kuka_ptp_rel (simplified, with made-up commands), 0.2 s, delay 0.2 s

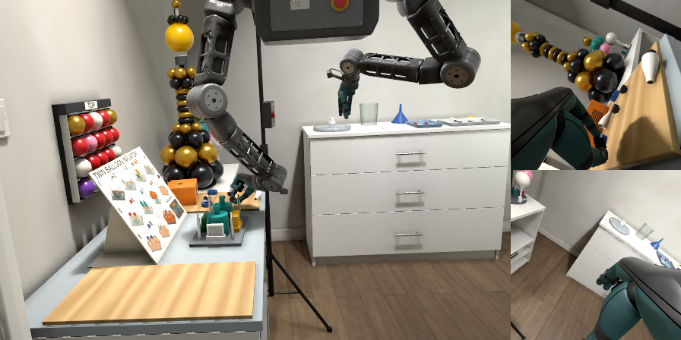R joints 5 43 -47 134 0 -83 61, 370 -139 324, 0 0 -100, 100 -1 0, 96, tips 15 -12 123, 21 106 124, 4 106 125, -13 107 122. L joints -18 18 -51 69 -71 -90 109, 202 293 51, 15 66 -73, -79 -36 -49, 9, tips 15 -29 124, 15 -61 125, 6 -45 63, -10 -43 55. Torso joints 576. Base. Camera -1239 100 476, 97 7 -22, 6 -100 -6

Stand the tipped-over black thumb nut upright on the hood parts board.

R: PTP_REL {A1 0.03, A2 -0.02, A3 0.01, A4 0.05, A5 0.03, A6 -0.08, A7 -0.02}
L: PTP_REL {A1 3.44, A2 -2.42, A3 -1.95, A4 -5.41, A5 1.41, A6 0.84, A7 -16.28}
L: GRIP(0.0)
